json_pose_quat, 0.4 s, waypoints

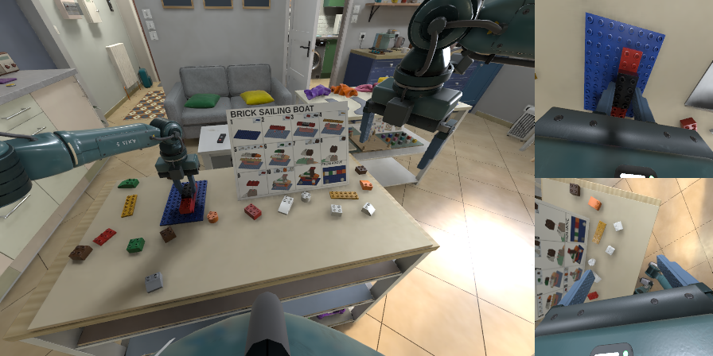R 452 -252 300, 13 -17 -98, -80 -60 0, 110. L 577 264 66, 0 0 -100, 16 -99 0, 30. Base. Head 0 40. Camera 114 0 504, 76 0 -64, 0 -100 0
{"right": {"position": [0.452, -0.252, 0.300], "rotation": [0.046, 0.890, -0.443, 0.096], "gripper": 0.110}, "left": {"position": [0.577, 0.264, 0.066], "rotation": [0.000, 0.997, 0.081, -0.002], "gripper": 0.030}, "base": [0.000, 0.000, 0.000], "head": [0.000, 0.700]}

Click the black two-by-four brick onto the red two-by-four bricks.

{"left": {"position": [0.577, 0.264, 0.057], "gripper": 0.000}, "head": [-0.001, 0.702]}
